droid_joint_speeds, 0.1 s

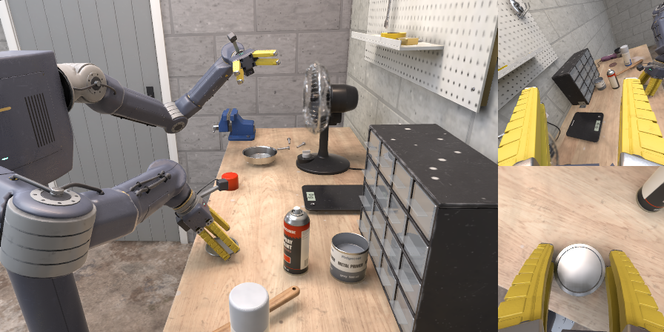R joints 79 7 -106 109 -164 78 56, 524 152 19, 45 36 -82, 62 -78 0, 80. L joints 1 60 45 100 -81 88 -88, 470 556 401, 68 -73 -7, -70 -62 -36, 110. Camera 878 -536 553, -35 85 -39, 93 37 -3

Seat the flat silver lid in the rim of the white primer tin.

[0.25, 0.07, 0.19, 0.09, 0.27, 0.14, -0.10, 0.30, 0.00, 0.00, -0.01, 0.00, 0.00, 0.00, 0.00, 0.00]
